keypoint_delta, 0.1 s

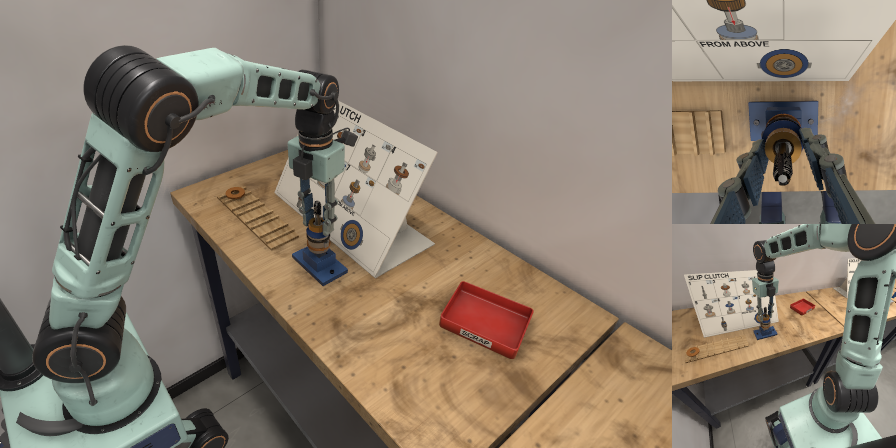R -40 593 778, 0 100 0, 79 0 -61, 41. Base. Camera 722, 0 61 79, 100 0 0

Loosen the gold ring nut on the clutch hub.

R499499500493499507509499494 B500500500
